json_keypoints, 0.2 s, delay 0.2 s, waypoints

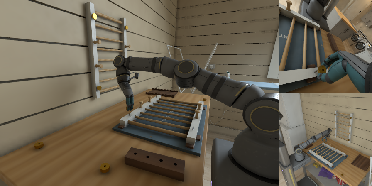R 540 -41 89, 8 -9 -99, -69 71 -12, 20, tips 13 21 104, 20 54 105, 6 54 105. Base. Camera 216 474 309, 45 -86 -24, -89 -46 0
{"arm": {"points": [530.4, -30.5, 207.7, 554.0, -55.2, 90.9, 526.0, -26.5, 86.2], "thumb": [13.1, 21.2, 104.0], "index": [19.7, 54.3, 105.1], "middle": [5.5, 53.9, 105.4]}, "base": [0.0, 0.0, 0.000]}

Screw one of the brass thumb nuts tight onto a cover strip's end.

{"arm": {"points": [529.5, -35.7, 202.7, 547.5, -53.6, 84.7, 529.6, -35.3, 82.0], "thumb": [12.4, 29.2, 103.0], "index": [18.7, 49.3, 103.6], "middle": [4.7, 50.7, 105.2]}}
